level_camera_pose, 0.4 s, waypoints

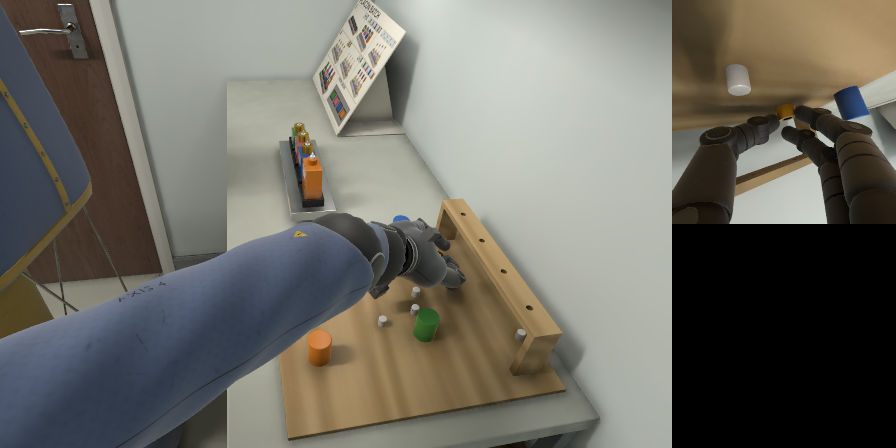R 206 495 553, 54 55 64, -60 -28 75, 9, tips 0 -17 176, 15 22 178, -15 7 176. Base. Camera 531, 3 62 78, 100 -5 0
R552624388554555564440472575009t500500500i500500500m500500500 B500500500

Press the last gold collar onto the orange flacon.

R546624386554555565439472574000t500506498i500492498m500498500
